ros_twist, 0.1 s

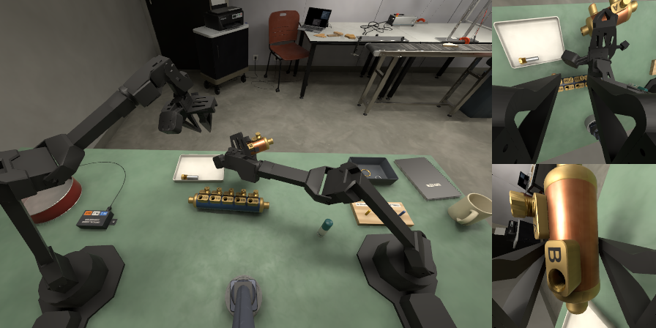R 490 -48 115, 78 -38 -50, -62 -32 -72, 54. L 395 106 292, 11 -26 -96, -26 -94 22, 32. Camera -82 -3 666, 66 -3 -75, -4 -100 0

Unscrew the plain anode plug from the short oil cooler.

right_twist: {linear: {x: -0.096, y: 0.155, z: 0.037}, angular: {x: -0.11, y: -0.20, z: 0.55}}
right_gripper: {position: 0.044}
left_twist: {linear: {x: 0.020, y: -0.063, z: -0.020}, angular: {x: -0.08, y: -0.26, z: -0.52}}
left_gripper: {position: 0.032}
